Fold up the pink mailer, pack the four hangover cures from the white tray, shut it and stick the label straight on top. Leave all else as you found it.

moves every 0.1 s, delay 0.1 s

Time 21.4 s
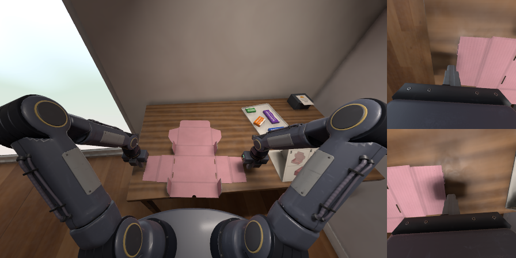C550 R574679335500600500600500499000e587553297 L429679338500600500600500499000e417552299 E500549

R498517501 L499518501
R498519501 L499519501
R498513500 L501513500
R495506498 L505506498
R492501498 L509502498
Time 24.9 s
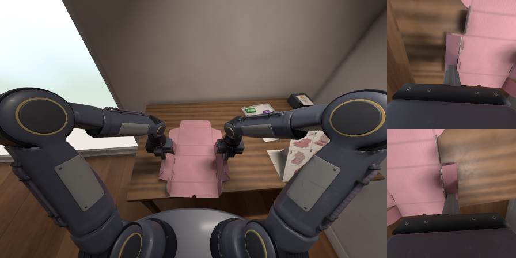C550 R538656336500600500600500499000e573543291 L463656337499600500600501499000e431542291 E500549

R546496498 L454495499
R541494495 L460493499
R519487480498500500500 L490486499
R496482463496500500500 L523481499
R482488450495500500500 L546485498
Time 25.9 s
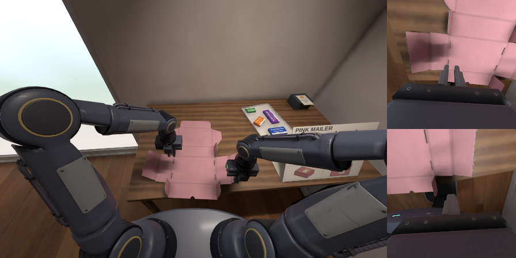C550 R545654304500600490600500498000e578537270 L476651337500600500600500499021e435541291 E500549

R476535468 L542524499500500500540
R474543483 L533536499500500499540
R475543493 L522545499500500499540
R479537496 L515548499500500499529
R488521498 L509543498501500500500
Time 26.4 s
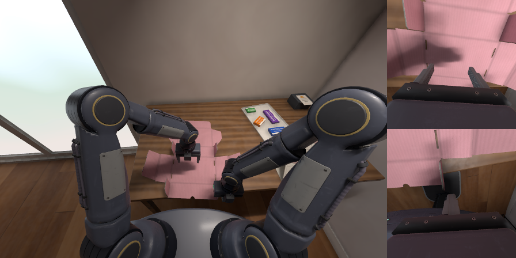C550 R533673293500599488600499499000e565542291 L494667337500600499600500499093e450549305 E500549

L507534498
L504519498
L501507500
hold
hold
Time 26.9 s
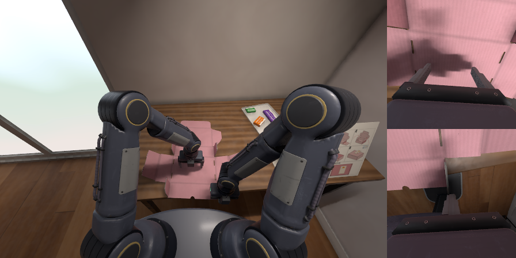C550 R531676293500599488600500498000e557544298 L496679337499600500600501499100e459556312 E500549

R496500499500502500500 L497507496500502501500
R493500499500503500500 L495515493500503501500
R493500501 L495519494500503501500
R496499503 L498515498
R498500503501500500500 L499510499
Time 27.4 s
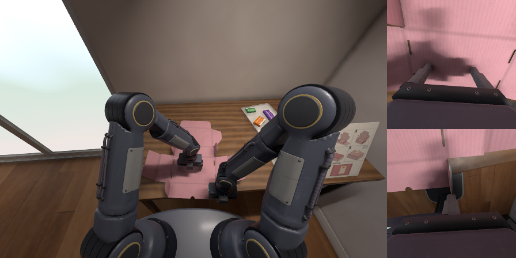C550 R529676293500599488600500496000e556545299 L495685336499600501600501496100e461559314 E500549

R500499504503500500500
R501494506504500500500
R501486509506500500500
R500480514507500500500
R500477519507500500500
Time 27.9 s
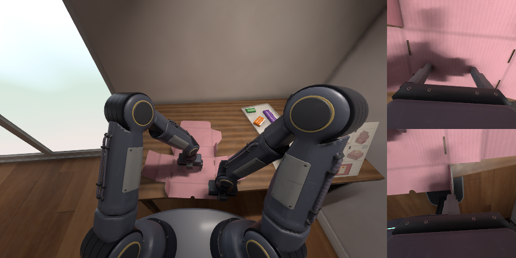C550 R529673297500600495600500496000e556542296 L495685336500600500600500496099e461559315 E500549

R501480525
R501483530502500500500
R501490534
R501496536e508507510
R501503535e504509517
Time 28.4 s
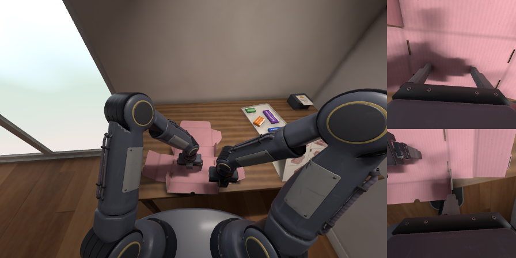C550 R529664309500600499600500496000e565539288 L495685336500600501600500496099e461559315 E500549

R501508534
R501512531
R501513528
R500513522
R500510516 L499508499
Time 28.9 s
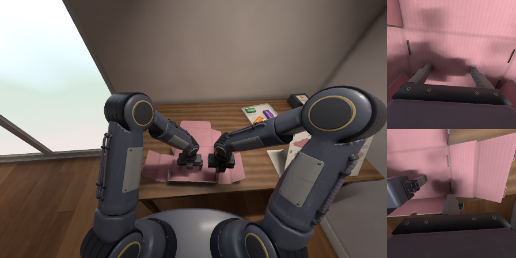C550 R530667325500600500600500496000e566544296 L495685336500600500600500496099e461559315 E500549

R500506508 L499501499
R500503503 L499492500499500502487
L497476506496500502500
L495463516492500501460
L490460528486500501500
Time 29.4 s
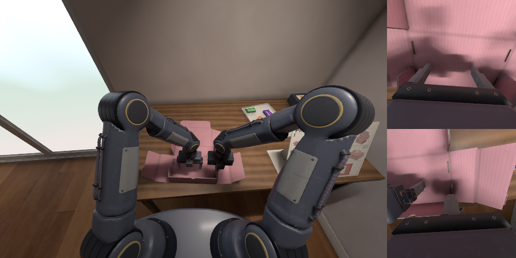C550 R529668328500600499600500496000e565546299 L494678337498600497600502496100e458557313 E500549

L486465537482500501460
L483473543480500501460
L480478545479500500460
L470484542479500500471
L461489536479499500500
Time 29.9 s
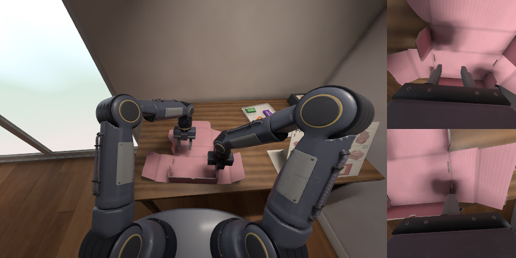C550 R529668328500600500600500496000e565546299 L486663358497593464600501495040e448567322 E500549

L460496523479499501500
L463500513480500501500
L477502504488500500500
L491501500495500500500
hold
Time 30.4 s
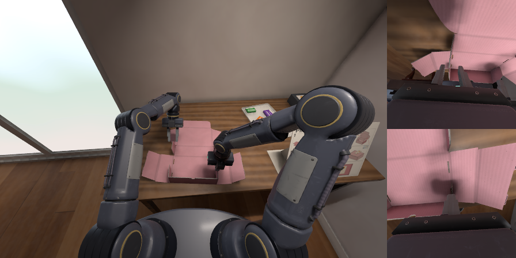C550 R529668328500600499600500496000e565546299 L470662367498579439600500496033e448589332 E500549

L500500499
L499502499
L499514498
L499526497
L499530496
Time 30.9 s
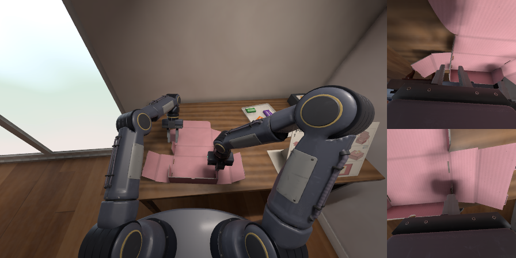C550 R529668328500600500600500496000e565546299 L470666366497579438600500496033e448591333 E500549

L500524496501500500485
L501514497
L503505498
hold
hold
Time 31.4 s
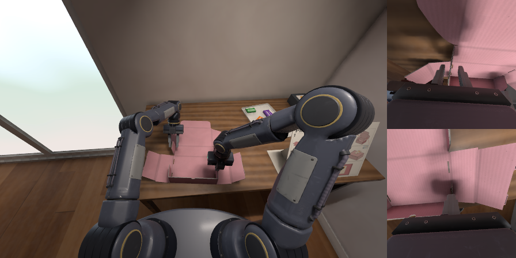C550 R529668328500600500600500496000e565546299 L471674365497579439600500496029e448595334 E500549

hold
L500500499500500500483
hold
hold
hold
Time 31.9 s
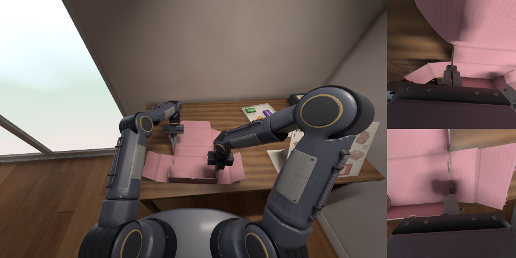C550 R529668328500600500600500496000e565546299 L471674365498579439600500496002e448595334 E500549

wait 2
L499498498504500500500e492492498
L499496495512500500500
L499495492518500500500
L499494491521501499500
L499495490521501499500
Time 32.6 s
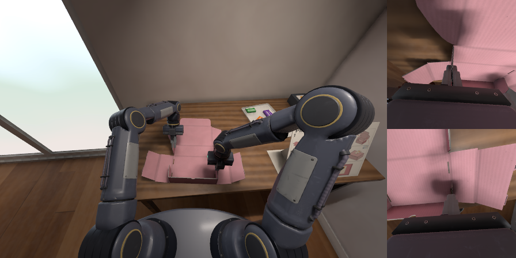C550 R529668328500600500600500496000e565546299 L471673364498587450600500497002e443585330 E500549

L499496490520501499500
L500496490521501499500
L500497490521501499500
L500498491520501499500
L499499491521501500500
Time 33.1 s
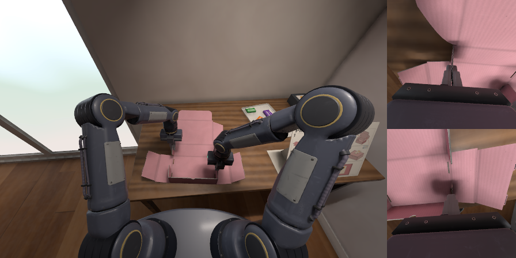C550 R529668328500600500600500496000e565546299 L471671359499599484600500497002e437563318 E500549

L499500491521500500500
L499500490521500500500
L499501491521501500500
L499502491521501500500
L500504491518501500500
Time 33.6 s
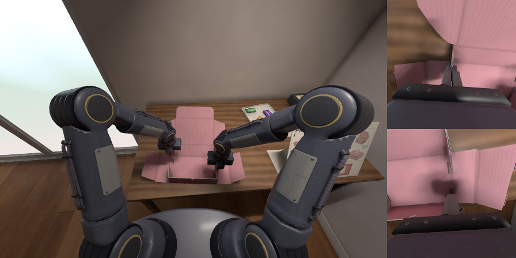C550 R529668329500600500600500496000e565546299 L470671355500598521600500497002e443550306 E500549

L500505491513500500500
L500505492509500500500e595511477
L500505493509500500500e590523477
L501506492511500500500e585536479
L500507493515500500500e580549480
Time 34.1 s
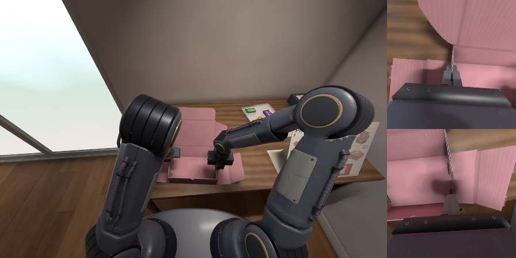C550 R529668329500600500600500496000e565546299 L470672351502589545600499496002e485550292 E500549

L500508493518500500500e574561481
L499508494519500500500
L499509495520500500500
L499510495520500500500
R499498498 L498508497515500500500
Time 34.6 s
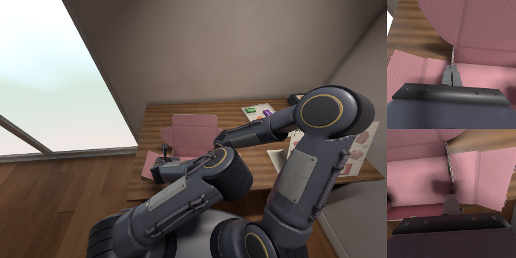C550 R529668329500600500600500496000e565546299 L470674347503567574600499496002e524586280 E500549

R500490498 L498505499507500500500
R509484500
R524482502500500500514
R539487504
R548493504500500500531
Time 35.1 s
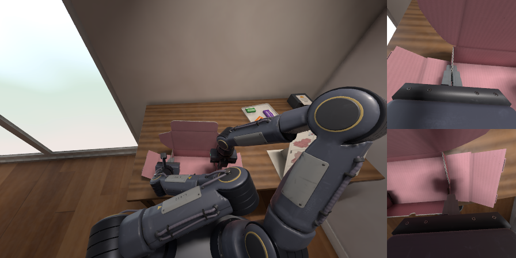C550 R534663329500600500600500496000e570544294 L470675346504560580600500496002e526592279 E500549

R553498504
R553500504500500500538
R553500505
R552499505500500499513
R549509504
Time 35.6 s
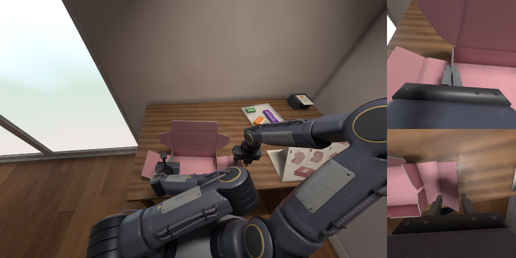C550 R560661332499600500600501496048e581543285 L470675346504560580600500496002e526592279 E500549

R538523503
R524534502
R508535500
R499526499
R497512499
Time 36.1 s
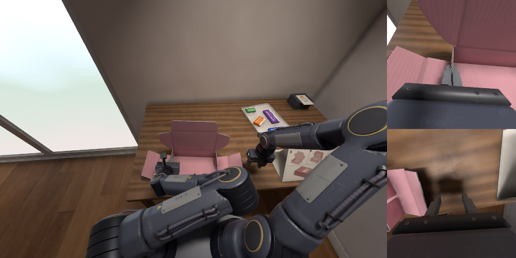C550 R577673333500600499600500496052e587549291 L470675346504560580600500496002e526592279 E500549

hold
hold
hold
R497497498
R495496496
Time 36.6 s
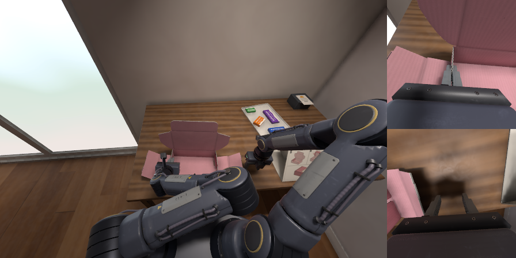C550 R577676333500600500600500496052e586551294 L470675346504560580600500496002e526592279 E500549

R489496496
R483495499e497497500
R476483501
R472471500
R466467500
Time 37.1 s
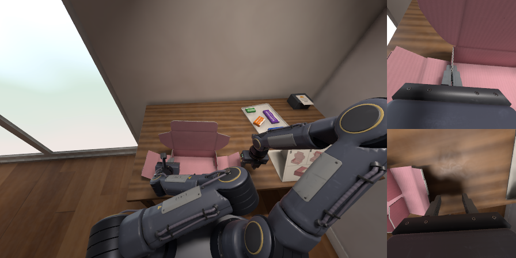C550 R569671333500600500600500496052e584549292 L470675346503560580600500496002e526593279 E500549

R462469501
R460476501
R457480502
R454486501
R454492501
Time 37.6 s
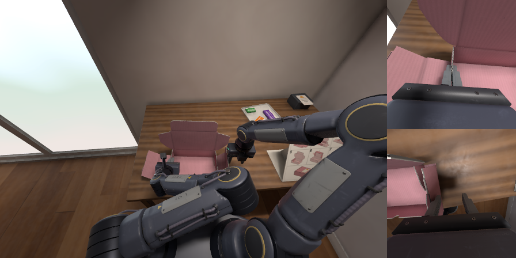C550 R549658333500600500600500496052e577543287 L470675346504560580600499496002e526593279 E500549

R458498501
R464502501
R472508500
R479514500
R486520499
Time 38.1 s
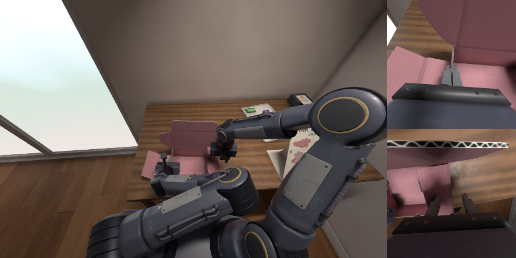C550 R531659334500600500600500496052e569544294 L470675346503560580600500496002e526593279 E500549

R491523499e492511519
R496516499e502511515
Re511510509
Re516509506
Re518510506
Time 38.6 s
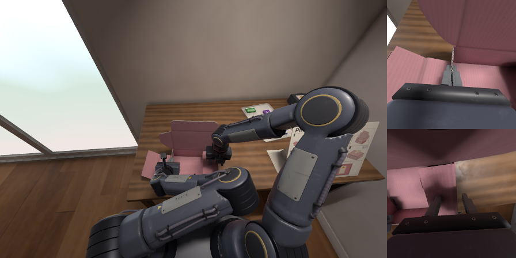C550 R528666334500600500600500496052e569549302 L470675346504560580600500496002e526592279 E500549

R500508499500500500496e512512511
R499522499e500514518
R497533499500500499493e491518524
R495538499e491524528
R496531499500500500493e495523523
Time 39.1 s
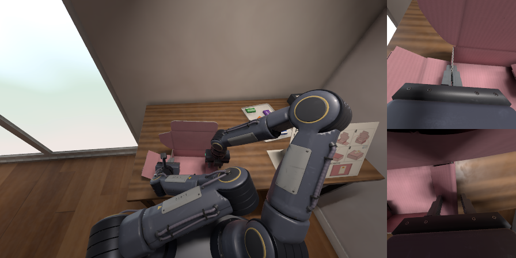C550 R527676334500600500600500496045e570555309 L470675346504560580600500496002e526593279 E500549

R500515499500500500500e500512511
R504502499500500499493
R505497499
R505495499500500500493
R505495499
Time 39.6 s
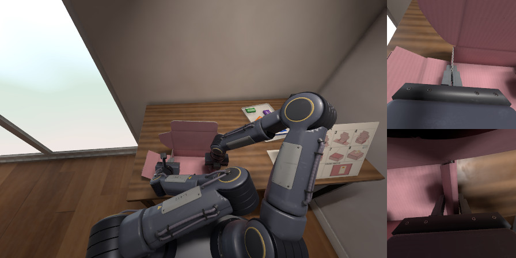C550 R527681334500600500600500496028e570560314 L470675346504560580600499496002e526593279 E500549

R505497499500500499493
R503498499
R502499499500500499493
hold
R500499499500500499493
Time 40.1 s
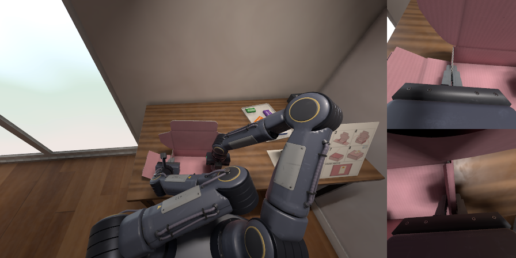C550 R529680334499600500600501496019e572560312 L470675346505560580600499495002e526592279 E500549

R500499499
R499499499500500499493
hold
R498499499500500499495
hold
